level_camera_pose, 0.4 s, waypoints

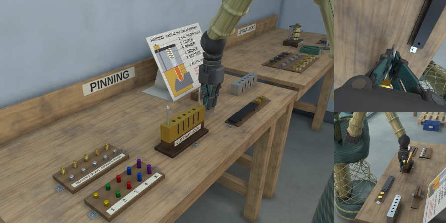R 156 478 985, 1 100 0, 77 0 -64, 5. Camera 564, 0 46 89, 100 1 0
R539619496501600500577500436005

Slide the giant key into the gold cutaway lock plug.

R536619494500600500577500436000
